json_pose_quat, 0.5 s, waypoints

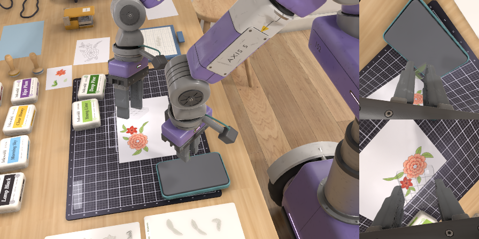R 636 -32 848, 13 28 -95, 53 79 30, 50. L 526 118 839, 0 -20 -98, 79 60 -12, 18. Camera 599 700 1487, -8 -72 -69, -99 15 -5
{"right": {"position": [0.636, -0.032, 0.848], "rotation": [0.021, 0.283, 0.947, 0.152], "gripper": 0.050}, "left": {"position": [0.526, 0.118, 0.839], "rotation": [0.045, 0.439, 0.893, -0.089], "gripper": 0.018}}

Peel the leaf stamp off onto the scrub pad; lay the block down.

{"right": {"position": [0.656, -0.045, 0.823], "rotation": [0.090, 0.250, 0.964, 0.001], "gripper": 0.040}, "left": {"position": [0.517, 0.131, 0.802], "rotation": [0.003, 0.441, 0.897, 0.000], "gripper": 0.014}}
